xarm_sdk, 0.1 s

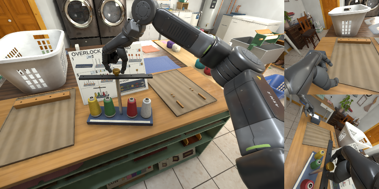R 544 -101 1090, 0 0 -100, 50 87 0, 19, tips 14 23 124, 17 70 125, 7 44 69, -10 42 62, -22 41 56. L 468 392 932, 24 -40 -88, -87 -50 0, 26, tips 15 -19 124, 15 -75 126, 7 -43 74, -10 -41 66, -21 -39 60. Base. Head -22 36. Camera 118 -31 1336, 69 -30 -66, -37 -93 3
right.set_servo_cartesian([544.3, -100.9, 1090.4, 179.8, -0.1, 150.0])
right.set_gripper_position(172)
right.move_thumb(13.9, 22.6, 124.5)
right.move_index(16.7, 69.8, 125.1)
right.move_middle(6.6, 44.2, 69.4)
right.move_ring(-9.9, 41.6, 62.1)
right.move_little(-21.6, 40.9, 55.9)
left.set_servo_cartesian([468.2, 391.7, 932.3, -179.8, -28.0, -60.0])
left.set_gripper_position(228)
left.move_thumb(15.1, -18.5, 124.2)
left.move_index(14.6, -75.5, 125.5)
left.move_middle(6.7, -43.1, 74.0)
left.move_ring(-10.0, -40.5, 65.8)
left.move_little(-21.2, -38.6, 60.0)
base.move(0.0, 0.0, 0.0)
head.move(-21.8, 36.3)

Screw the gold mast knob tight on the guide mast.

right.set_servo_cartesian([544.7, -101.0, 1090.2, 179.9, -0.1, 149.9])
right.set_gripper_position(118)
right.move_thumb(-1.1, 27.8, 124.5)
right.move_index(31.0, 64.7, 125.1)
right.move_middle(6.6, 44.2, 69.5)
right.move_ring(-9.9, 41.6, 62.3)
right.move_little(-21.0, 41.0, 55.1)
left.set_servo_cartesian([468.6, 391.7, 931.9, -179.8, -28.0, -60.1])
left.set_gripper_position(233)
left.move_thumb(15.3, -19.0, 124.2)
left.move_middle(6.7, -43.5, 73.4)
left.move_ring(-10.1, -40.6, 65.8)
left.move_little(-20.9, -38.6, 60.1)
base.move(0.0, -0.2, 0.0)
